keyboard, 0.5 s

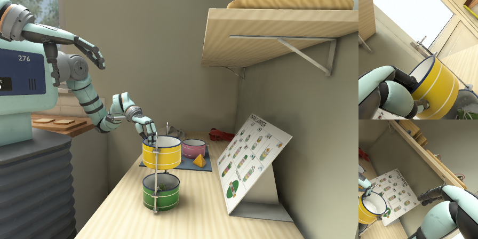R -222 -8 451, 38 91 19, 81 -42 40, 81, tips 13 -10 103, 20 89 104, 5 90 105. L -91 211 658, 34 91 -25, -72 42 55, 0, tips 13 -33 104, 21 -44 105, 6 -44 105. Base. Camera 1259, 1 19 98, 100 -4 0

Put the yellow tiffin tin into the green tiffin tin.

L> f54
